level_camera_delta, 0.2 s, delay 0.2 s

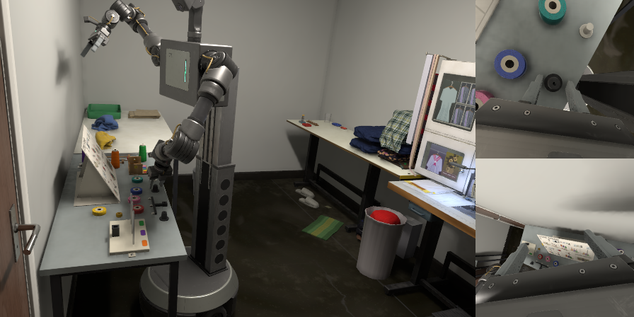R -691 120 1773, -30 73 -61, -68 28 68, 110. L -341 716 1656, -26 89 37, 81 -1 59, 46. Base. Camera 750, 3 31 95, 100 -9 0

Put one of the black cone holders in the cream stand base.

R500500500 L499517501500500500500 B500500500
